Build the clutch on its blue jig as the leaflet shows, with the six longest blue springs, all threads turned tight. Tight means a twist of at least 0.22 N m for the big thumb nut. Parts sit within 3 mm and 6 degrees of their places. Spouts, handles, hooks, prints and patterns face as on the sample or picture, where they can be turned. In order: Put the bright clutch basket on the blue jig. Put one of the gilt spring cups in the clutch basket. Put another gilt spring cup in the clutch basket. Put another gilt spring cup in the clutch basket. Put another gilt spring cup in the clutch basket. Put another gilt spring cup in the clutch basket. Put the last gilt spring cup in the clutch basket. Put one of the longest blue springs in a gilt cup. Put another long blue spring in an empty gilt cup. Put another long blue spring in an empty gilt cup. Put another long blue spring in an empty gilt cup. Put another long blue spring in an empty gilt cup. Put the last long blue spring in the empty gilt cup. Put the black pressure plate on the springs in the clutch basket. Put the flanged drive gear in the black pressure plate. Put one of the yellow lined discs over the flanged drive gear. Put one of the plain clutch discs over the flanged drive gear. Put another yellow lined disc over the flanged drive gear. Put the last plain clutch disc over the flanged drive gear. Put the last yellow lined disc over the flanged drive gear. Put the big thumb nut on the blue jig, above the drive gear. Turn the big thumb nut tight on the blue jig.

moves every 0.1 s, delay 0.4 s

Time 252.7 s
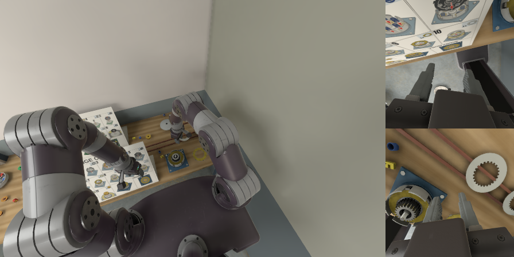C555 R479706369500600499539501592033e498588334 L427679302500600500600500491054e433555285

R510506532502492500500
R506503518
R503501506501499500500
hold
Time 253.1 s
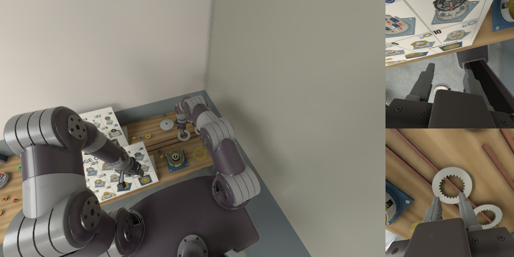C555 R485710389500600499523501597033e504601343 L427679302500600500600500491054e433555284

hold
hold
hold
R499499499
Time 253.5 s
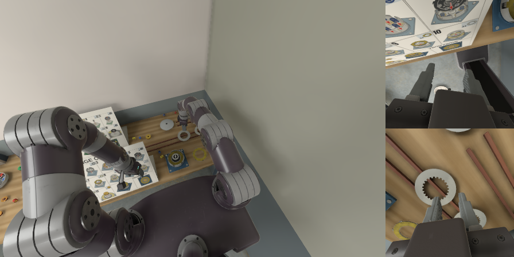C555 R487711396500600500518500598033e507608346 L427679302500600500600500491054e433555284

hold
hold
hold
R500512500
R499525501
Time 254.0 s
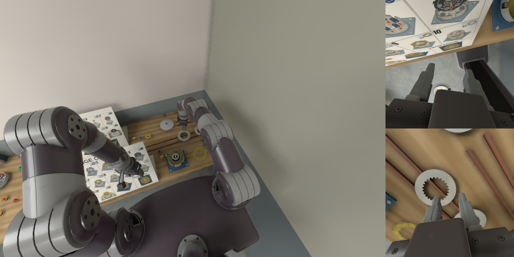C555 R487711396500600500518500598033e507608346 L427679302500600500600500491054e433555284

R499526502
R499521501
R500516500
R500511499
R501506499
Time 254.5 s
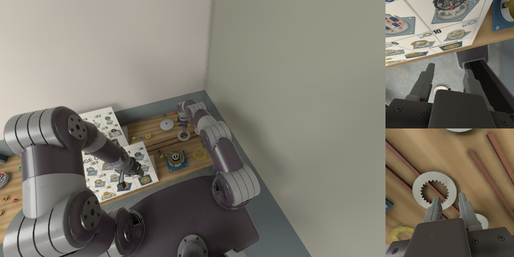C555 R487717397500600499518500598033e507615347 L427679302500600500600500491054e433555285

hold
hold
R501500499501500500477
hold
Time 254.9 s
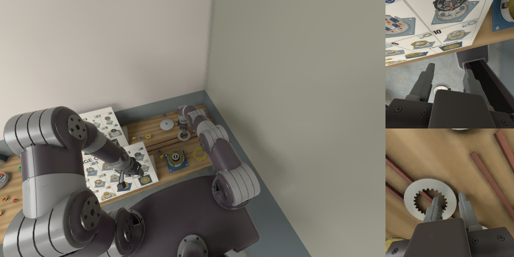C555 R487725397500600499518501598033e507624346 L427679302500600500600500491054e433555284

hold
hold
hold
hold
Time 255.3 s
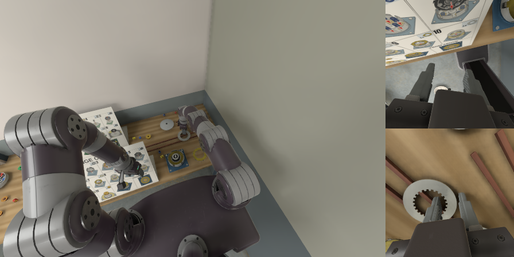C555 R487725397500600500518500598027e507624346 L427679302500600500600500491054e433555285

R500491499
R500482499
R499474494
R498469487
R495469474
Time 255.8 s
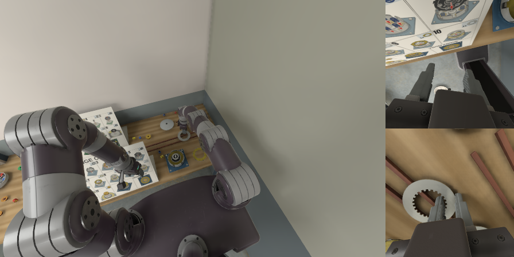C555 R487725397500600500518500598022e507622346 L427679302500600500600500491054e433555285

R492474461
R491479454499501500500
R490482451
R490484450
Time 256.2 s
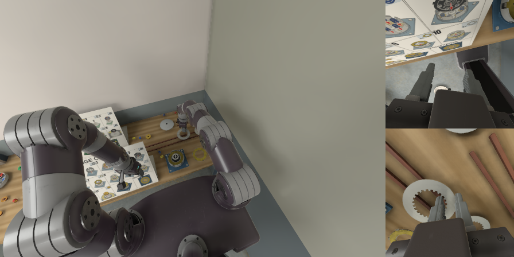C555 R486713393500600501518499598022e505605344 L427679302500600500600500491054e433555284

R490486450
R490489450499501499500
R490492451
R491501460
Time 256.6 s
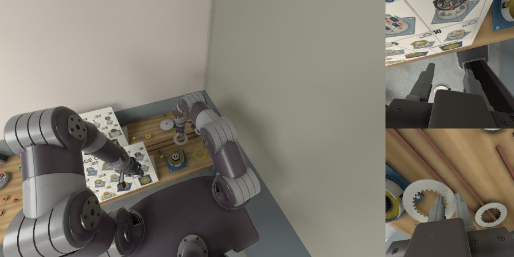C555 R482706377499600502519499598022e502592338 L427679302500600500600500491054e433555285

R494509471
R497508484 L501500500
hold
R501499498
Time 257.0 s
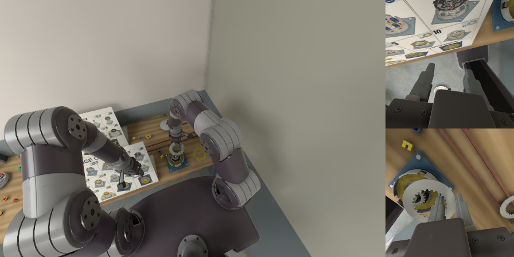C555 R477701356500600502520498598022e496581328 L427679302500600500600500491054e433555285

hold
R501500499
R500505499
R500510499499501500500
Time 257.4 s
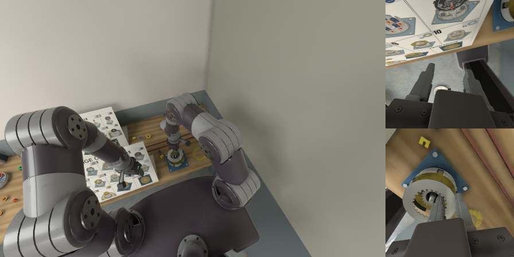C555 R475704348500600501520499598022e494581325 L427680302500600500600500491054e433555285

R500512500
R501511500
R501506499
hold
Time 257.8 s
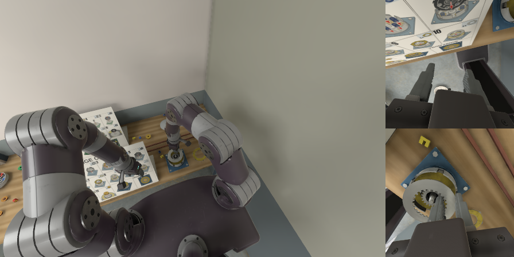C555 R475705348500600500520499598022e493583325 L427680302500600500600500491054e433555285

hold
hold
hold
R500499500501500501510
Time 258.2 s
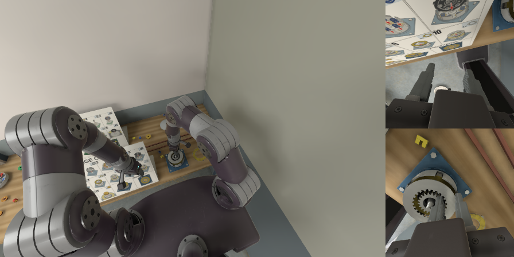C555 R475709348500600500520500598022e492587326 L427680302500600500600500491054e433555285

R501499499501499501509
R501499499
hold
hold
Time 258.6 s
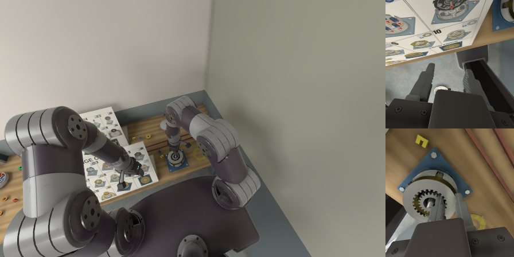C555 R475709348500600500520500598022e492587327 L427680302500600500600500491054e433555285

hold
R501492499
R502484499
R509482501
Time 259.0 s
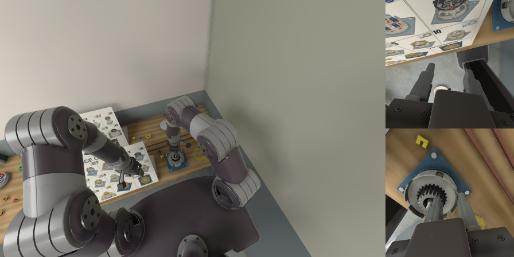C555 R475709348500600500520500598031e493587326 L427680302500600500600500491054e433555285

R518485504500498500503
R530494508500497500500
R540503511499497499500
R544509512499496499500
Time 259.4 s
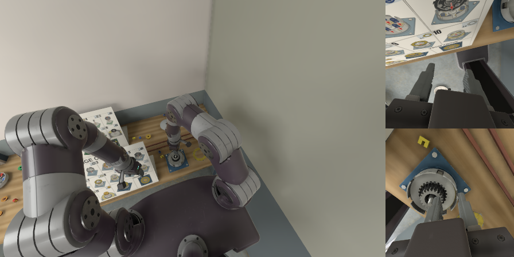C555 R476705348499600501520499598031e493584326 L427680302500600500600500491054e433555285

R544511513500496499500
R544512512501496499500
R544513512501496500500
R537511510500496500500
